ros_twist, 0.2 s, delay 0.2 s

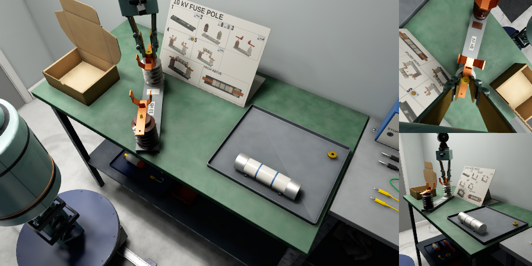R 602 -174 182, 0 0 -100, -65 76 0, 25. Base. Camera -73 -871 918, 49 35 -80, 55 -83 -3

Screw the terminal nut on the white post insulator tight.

twist: {linear: {x: 0.001, y: -0.002, z: 0.000}, angular: {x: 0.00, y: 0.00, z: -1.42}}
gripper: {position: 0.014}
cmd_vel: {linear: {x: 0.000, y: 0.000}, angular: {z: 0.00}}
